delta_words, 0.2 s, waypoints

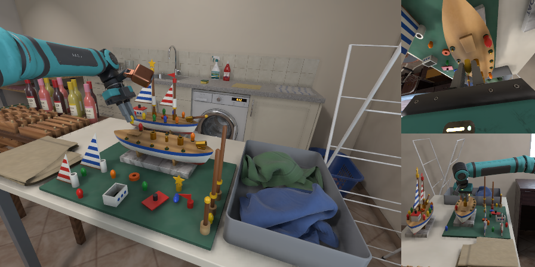R -260 256 710, 45 87 -22, 43 0 90, 16. Base. Camera 443, 2 40 92, 100 -5 0

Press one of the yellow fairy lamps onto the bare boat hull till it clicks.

R right 54 down 7 away 29 ccw 2 close 16
